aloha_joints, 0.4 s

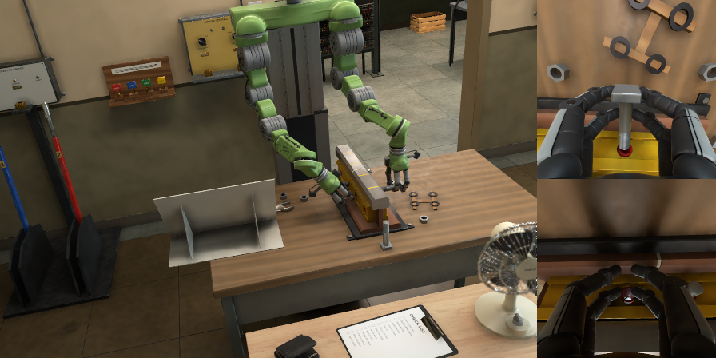R joints -12 0 39 55 69 -103 -136, 513 48 61, 0 61 -79, -100 0 0, 13, tips 18 -14 146, 18 14 147, -18 14 147, -18 -15 147. L joints 7 -13 73 34 38 -116 -147, 512 250 72, -1 0 -100, 100 2 -1, 29, tips 18 22 146, 18 -23 146, -18 -15 144, -18 14 143. Torso joints 768. Base. Camera 2115 -412 1099, -87 9 -48, 16 98 -12
[0.119, -0.223, 1.278, 0.587, 0.668, -2.019, -2.569, 0.23, 0.018, 0.022, 0.146, 0.018, -0.023, 0.146, -0.018, -0.015, 0.144, -0.018, 0.014, 0.143, -0.209, 0.000, 0.674, 0.958, 1.207, -1.796, -2.382, 0.10, 0.018, -0.014, 0.146, 0.018, 0.014, 0.147, -0.018, 0.014, 0.147, -0.018, -0.015, 0.147, 0.768, 0.000, 0.000, 0.000]

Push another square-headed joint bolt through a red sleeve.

[0.082, -0.229, 1.278, 0.591, 0.648, -2.014, -2.546, 0.11, 0.018, -0.013, 0.126, 0.019, 0.025, 0.113, -0.017, 0.020, 0.124, -0.017, -0.020, 0.124, -0.217, -0.005, 0.677, 0.963, 1.204, -1.792, -2.376, 0.10, 0.018, -0.014, 0.146, 0.018, 0.015, 0.147, -0.018, 0.014, 0.146, -0.018, -0.015, 0.147, 0.768, 0.000, 0.000, 0.000]
